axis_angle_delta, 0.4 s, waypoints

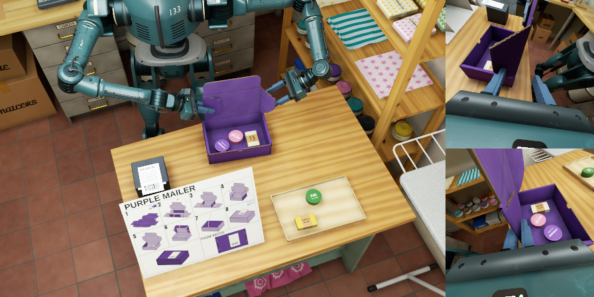R 372 166 1020, -10 86 -50, 99 12 1, 8. L 334 397 1021, 13 -85 -50, -99 -16 1, 57. Base. Camera 1459 197 2442, -54 0 -84, 5 100 -3

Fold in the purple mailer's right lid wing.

right position: -0.2 0.0 -0.1; rotation: -0.12 -0.04 0.99 0.8; gripper: 0.5
left position: 2.8 -3.8 0.0; rotation: 0.68 0.12 0.73 0.2; gripper: 5.8
base: 0.0 0.0 0.0
